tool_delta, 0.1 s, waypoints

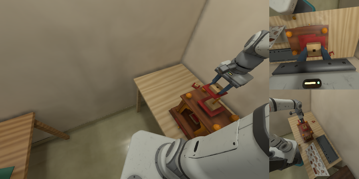R 400 406 310, -1 100 1, -39 -1 92, 45. Base. Camera 819, 0 81 59, 100 0 0

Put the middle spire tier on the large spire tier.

R483467504501499505491 B501500500
